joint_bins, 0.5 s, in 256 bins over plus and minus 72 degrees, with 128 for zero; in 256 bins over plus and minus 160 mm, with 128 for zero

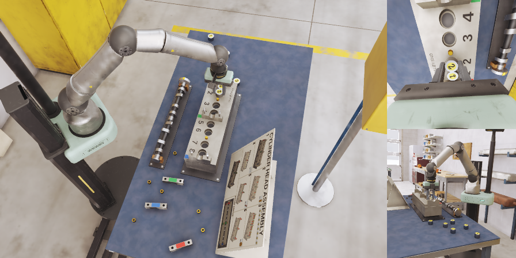R joints 26 40 4 84 -4 56 -61, 582 -238 135, 0 -1 -100, -65 76 -1, 32. Torso joints 574. Base. Camera 64 -971 1347, 23 46 -86, 83 -55 -7

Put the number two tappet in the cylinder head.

128 130 128 129 128 126 128 1 128 128 128 128
